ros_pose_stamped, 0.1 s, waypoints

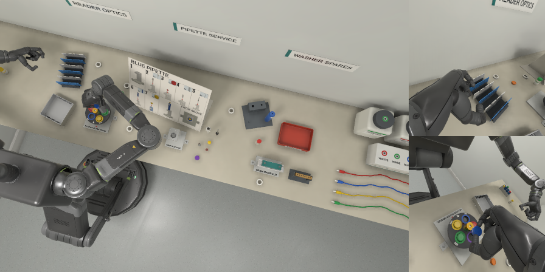R 396 -86 140, -1 0 -100, -40 92 1, 11, tips 17 29 107, 18 64 108, 6 45 62, -10 43 56, -22 42 51. L 542 264 141, -13 -66 -74, -98 18 1, 28, tips 16 -17 106, 16 -77 108, 6 -44 74, -10 -40 66, -21 -40 59. Base. Camera 163 -692 1357, 18 4 -98, 25 -97 0
right_pose: {position: {x: 0.3963, y: -0.0858, z: 0.1399}, orientation: {x: 0.205, y: -0.979, z: -0.003, w: 0.007}}
right_gripper: {position: 0.0107}
right_thumb: {thumb_x: 0.0170, thumb_y: 0.0285, thumb_z: 0.1069}
right_index: {index_x: 0.0176, index_y: 0.0635, index_z: 0.1083}
right_middle: {middle_x: 0.0064, middle_y: 0.0449, middle_z: 0.0624}
right_ring: {ring_x: -0.0103, ring_y: 0.0427, ring_z: 0.0558}
right_little: {little_x: -0.0220, little_y: 0.0418, little_z: 0.0512}
left_pose: {position: {x: 0.5421, y: 0.2639, z: 0.1409}, orientation: {x: 0.597, y: -0.717, z: 0.228, w: 0.278}}
left_gripper: {position: 0.0282}
left_thumb: {thumb_x: 0.0157, thumb_y: -0.0172, thumb_z: 0.1065}
left_index: {index_x: 0.0164, index_y: -0.0772, index_z: 0.1076}
left_middle: {middle_x: 0.0062, middle_y: -0.0436, middle_z: 0.0741}
left_ring: {ring_x: -0.0100, ring_y: -0.0405, ring_z: 0.0663}
left_little: {little_x: -0.0212, little_y: -0.0395, little_z: 0.0595}
base: {forward: 0.0000, left: 0.0000, turn_left: 0.000}

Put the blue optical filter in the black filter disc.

right_pose: {position: {x: 0.3915, y: -0.0782, z: 0.1379}, orientation: {x: 0.293, y: -0.956, z: -0.002, w: 0.007}}
right_gripper: {position: 0.0000}
right_thumb: {thumb_x: 0.0173, thumb_y: 0.0326, thumb_z: 0.1037}
right_index: {index_x: 0.0188, index_y: 0.0552, index_z: 0.1046}
right_middle: {middle_x: 0.0064, middle_y: 0.0450, middle_z: 0.0625}
right_ring: {ring_x: -0.0097, ring_y: 0.0415, ring_z: 0.0567}
right_little: {little_x: -0.0215, little_y: 0.0417, little_z: 0.0513}
left_pose: {position: {x: 0.5421, y: 0.2631, z: 0.1416}, orientation: {x: 0.597, y: -0.717, z: 0.228, w: 0.278}}
left_gripper: {position: 0.0284}
left_thumb: {thumb_x: 0.0156, thumb_y: -0.0170, thumb_z: 0.1064}
left_index: {index_x: 0.0165, index_y: -0.0766, index_z: 0.1076}
left_middle: {middle_x: 0.0062, middle_y: -0.0436, middle_z: 0.0742}
left_ring: {ring_x: -0.0101, ring_y: -0.0405, ring_z: 0.0654}
left_little: {little_x: -0.0209, little_y: -0.0395, little_z: 0.0596}
base: {forward: 0.0005, left: 0.0006, turn_left: 0.000}
